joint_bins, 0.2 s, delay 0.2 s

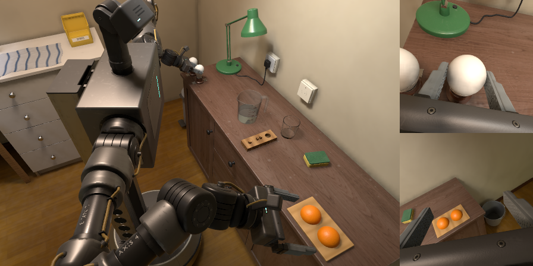R joints -3 100 25 137 -53 -25 -45, 509 -438 423, 91 4 -42, 4 -100 -1, 110. L joints 44 103 -129 111 53 -15 -93, 268 679 89, 80 27 -54, 32 -95 0, 56. Torso joints 757. Base. Camera 298 -701 984, -2 69 -72, 100 1 -1

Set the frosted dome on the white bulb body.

128 127 128 128 128 128 128 255 128 128 128 128 128 128 128 164 128 128 128 128
